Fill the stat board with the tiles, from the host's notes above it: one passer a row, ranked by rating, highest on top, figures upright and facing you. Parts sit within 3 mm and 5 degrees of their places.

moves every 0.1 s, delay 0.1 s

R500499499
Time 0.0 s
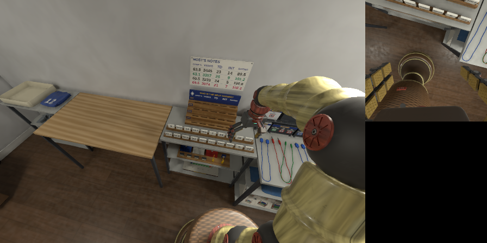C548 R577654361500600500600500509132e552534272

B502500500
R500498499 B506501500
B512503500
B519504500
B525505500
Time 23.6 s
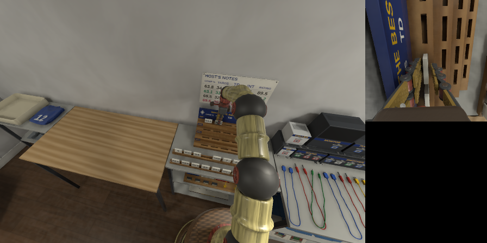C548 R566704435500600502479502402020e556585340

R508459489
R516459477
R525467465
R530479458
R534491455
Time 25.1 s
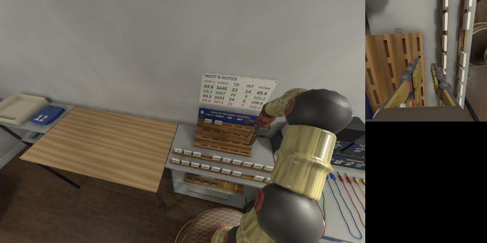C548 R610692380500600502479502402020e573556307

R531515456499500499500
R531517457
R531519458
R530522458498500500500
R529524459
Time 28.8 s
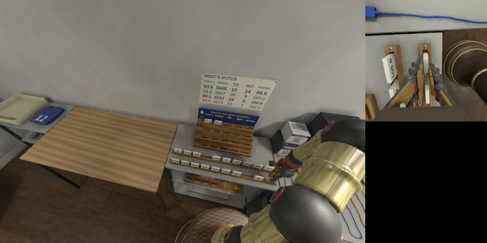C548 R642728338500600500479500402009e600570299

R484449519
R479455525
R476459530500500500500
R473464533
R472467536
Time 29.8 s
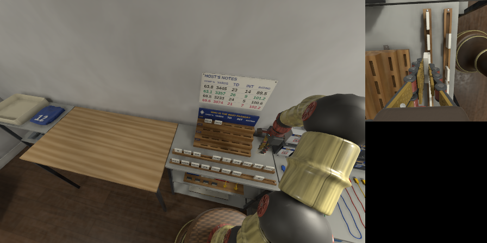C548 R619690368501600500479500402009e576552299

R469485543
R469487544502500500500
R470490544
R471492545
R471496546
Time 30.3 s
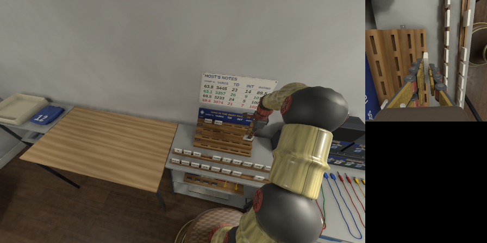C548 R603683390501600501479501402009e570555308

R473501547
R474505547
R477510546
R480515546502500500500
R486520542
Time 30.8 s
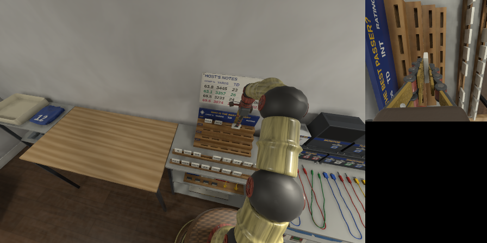C548 R589685414501600500479500402009e566565323

R491522535
R496521524
R500516515
R501509507
R501503502
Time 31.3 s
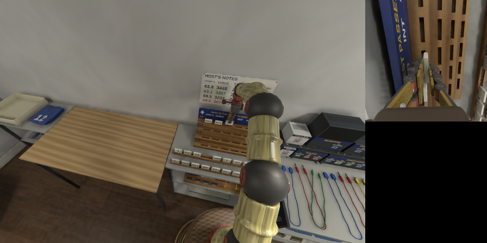C548 R585696430500600501479501402009e565580335

hold
hold
hold
hold
R499502499501500500500
R499505498
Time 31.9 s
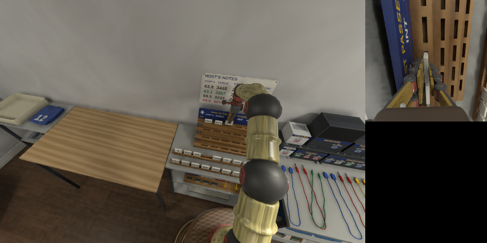C548 R585697431500600502479502402009e565581337

R499508498
R499508499
R499508499
R499507498
R499503498
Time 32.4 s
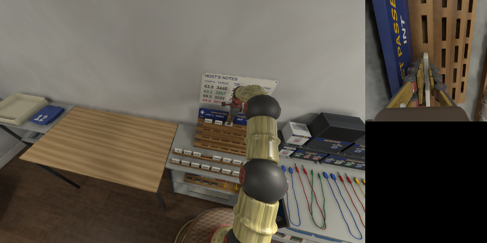C548 R585702431500600502479502402009e565584338

hold
hold
R499500499500500500511
hold
hold
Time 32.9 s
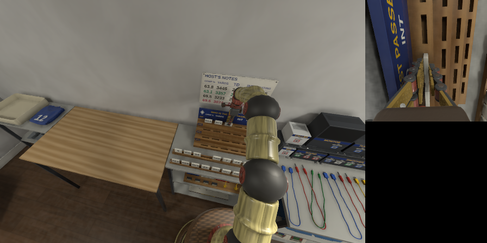C548 R585703432500600503479503402009e565584338

hold
hold
hold
R499489498
R499476498
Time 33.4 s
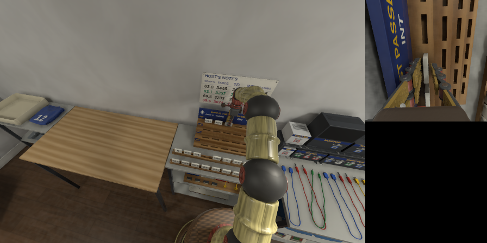C548 R585703431500600503479503402020e565584338

R499461494
R497452485
R495457471499500500500
R492472456
R491492447
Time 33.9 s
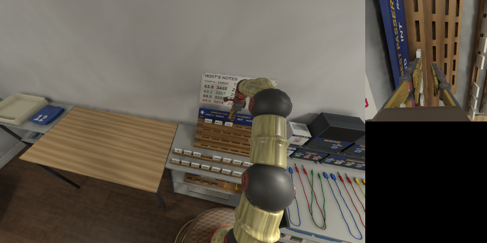C548 R584685423500600503479503402020e564571329

R490507445
R491518446498500500500
R491525449
R492529452
R492532453
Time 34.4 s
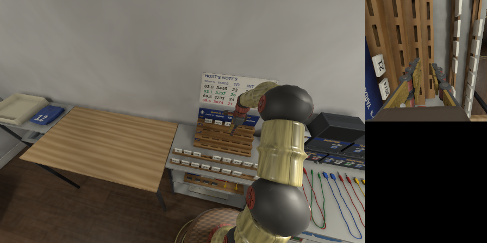C548 R580692397500600502479502402020e561559315

R493535455
R493538458499500500500
R494542462
R495546468
R496547476
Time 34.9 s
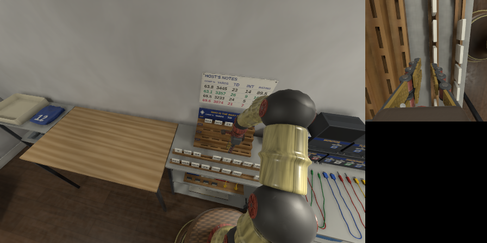C548 R577715375500600501479501402020e562561313

R498543487
R499534494
R499524498500500500500
R499513499
hold
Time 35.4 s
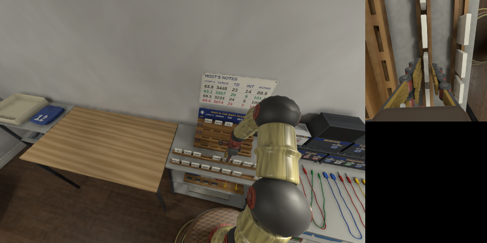C548 R577731371500600500479500402020e564570320

R500499498
hold
hold
hold
R499499500500500500480
hold
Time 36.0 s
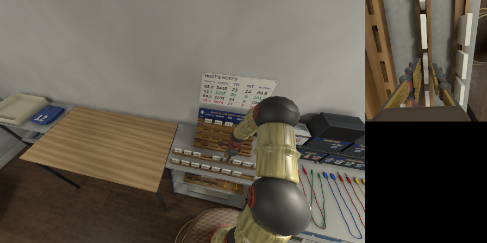C548 R577732371500600500479500402020e564571320

hold
hold
hold
hold
R500498499
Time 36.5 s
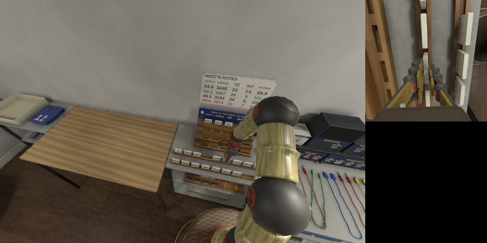C548 R577732371500600500479500402009e564571321

hold
R500496499
R500484499
R501469500
R505456509
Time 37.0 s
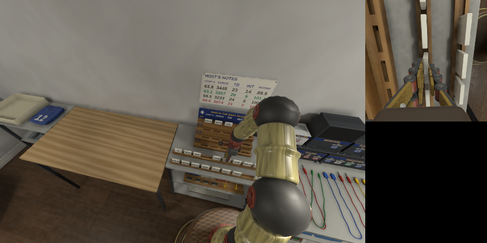C548 R577730371500600500479500402009e564570319

R510453520
R516457533
R521465542
R523472547500500500500
R524476548501500500500
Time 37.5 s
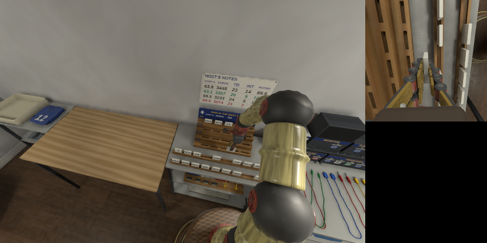C548 R584708386500600500479500402009e565563317

R525479548
R525481548
R525484549502500499500
R524486549
R522489544
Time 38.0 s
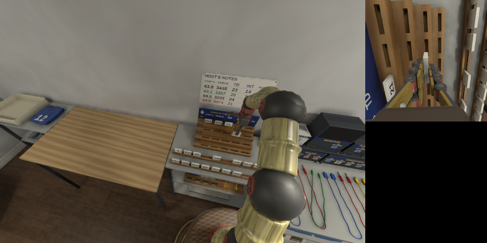C548 R595700409500600500479500402009e570571325

R518492537
R513496526
R508497517
R504498508
hold
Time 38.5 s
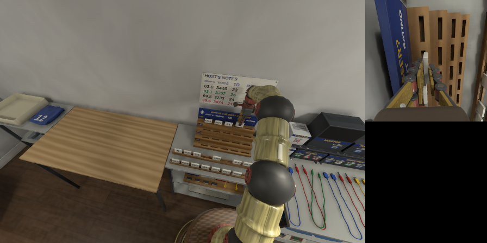C548 R603698426500600501479501402009e574582334

R499499498501500500500
hold
hold
R498504499
R498509499
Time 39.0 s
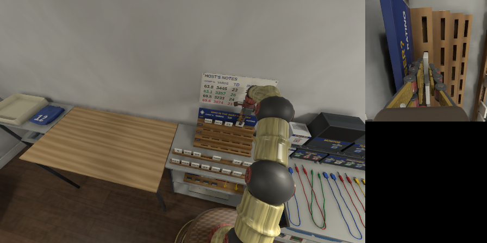C548 R604697428500600502479502402009e574582335

R498512499
R499509499
R499507499
R499505498
R499503498
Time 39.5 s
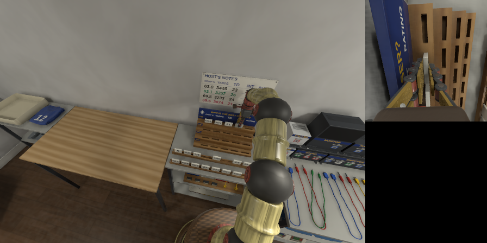C548 R604703428500600502479502402009e574585336

hold
hold
R499500499500500500511
hold
hold
hold
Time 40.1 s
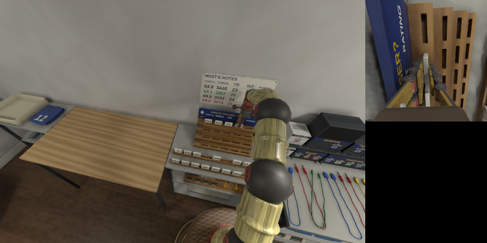C548 R604704428500600502479502402009e575586337

hold
hold
R499489499
R499476499
R495462494
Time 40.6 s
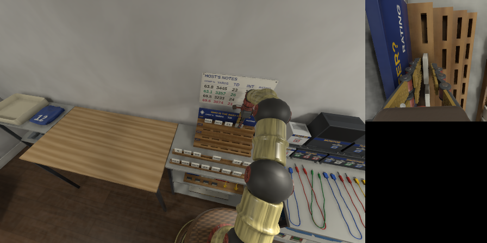C548 R604704428500600502479502402020e574585336

R489455483
R480460471
R473473460
R468488454
R467498452
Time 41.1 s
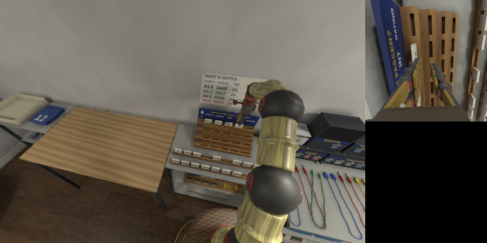C548 R597686418501600503479503402020e569568325

R467504453498500501500
R467509453
R468513454
R468515454
R469518454
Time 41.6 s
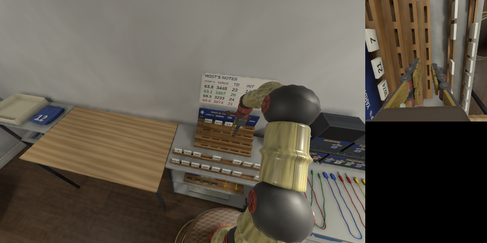C548 R579690392500600502479502402020e559554308

R469521455499500500500
R470525457
R471527459
R473531461499500501500
R475535463
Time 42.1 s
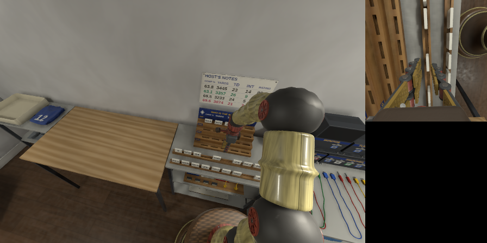C548 R566701372501600501479501402020e555552303

R479540467499500501500
R482544472
R487545480
R493542489
R498534496
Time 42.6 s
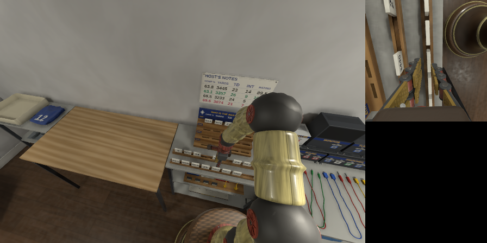C548 R556723357500600500479500402020e552560309

R500525498
R501514499
hold
hold
hold
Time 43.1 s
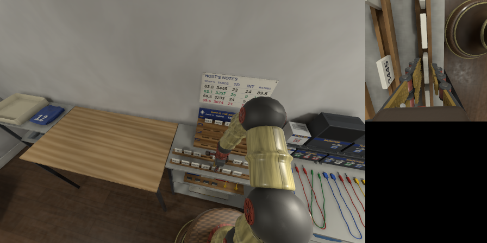C548 R555735355500600500479500402020e552568316

hold
hold
hold
R501499499
hold
hold
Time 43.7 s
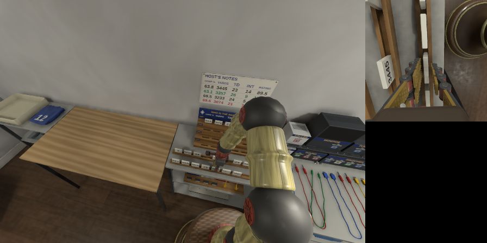C548 R555735355500600500479500402020e552568316

hold
R500499500500500500480
hold
hold
R501498499
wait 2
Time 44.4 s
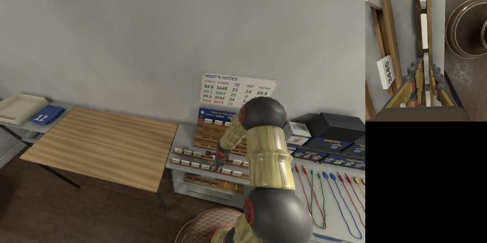C548 R555735355500600500479500402010e552568316

hold
hold
hold
hold
R500491499
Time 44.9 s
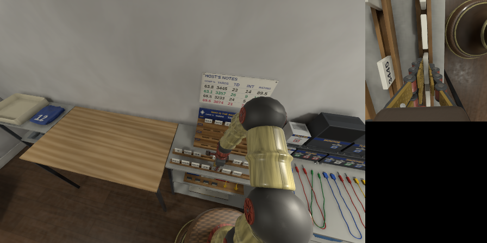C548 R556735355500600500479500402009e552568316

R500479499
R502464501
R506454504
R513451511
R520455518
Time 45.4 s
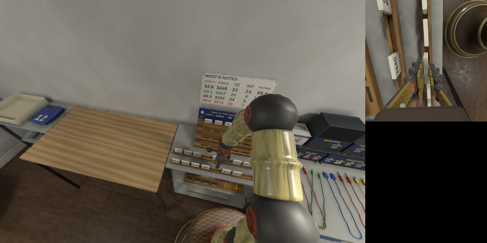C548 R556723356500600501479501402009e552560308

R527462526
R532469531
R535475533
R537479534501500499500
R537482534
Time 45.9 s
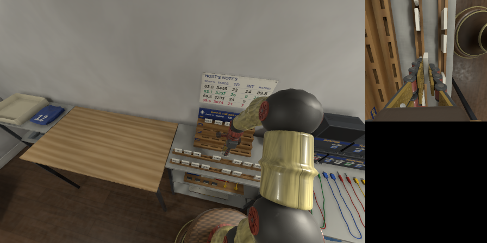C548 R570705370499600500479500402009e557554305

R537484535
R537487536
R538489537
R538492536
R538493536
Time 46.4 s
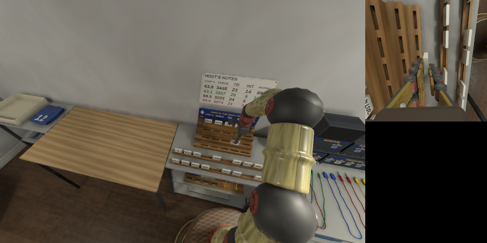C548 R589698389500600500479500402009e566559313

R537494536502500499500
R537495536
R537497535
R537498536
R535499534
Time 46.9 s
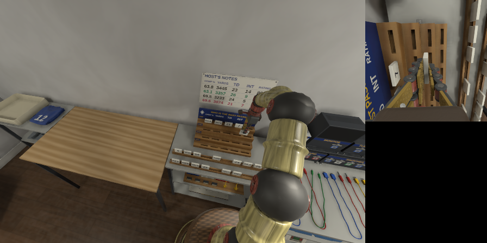C548 R608696409500600501479501402009e575571324

R530500529
R523501522
R515501515
R508500508
hold
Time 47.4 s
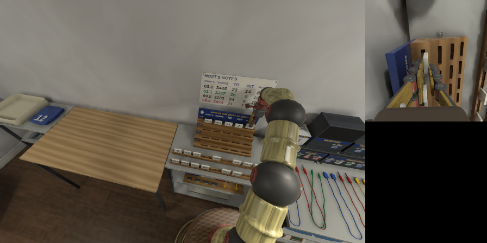C548 R622697423500600501479501402009e583585332

R500498500
R499498499501500500500
hold
hold
R499503499
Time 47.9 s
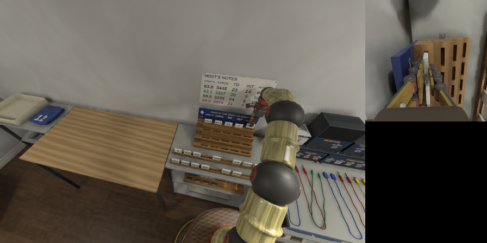C548 R623698424500600502479502402009e584586333

R498509499
R498512498
R499509499
R499507499
R499506499
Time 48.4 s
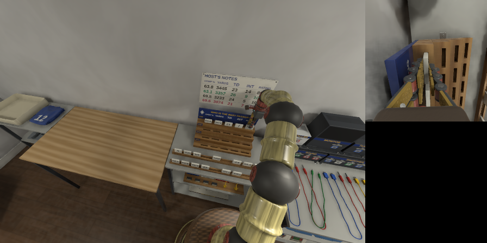C548 R623702424500600502479502402009e584588334

R499504499
Re501503505
hold
hold
R499500499500500500511
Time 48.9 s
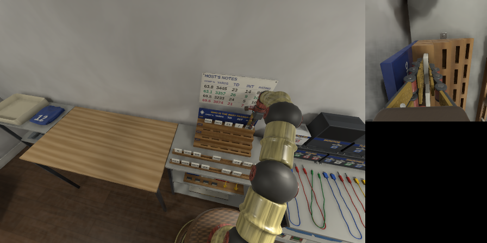C548 R623704424500600502479502402009e585589336

hold
hold
hold
hold
R499499498
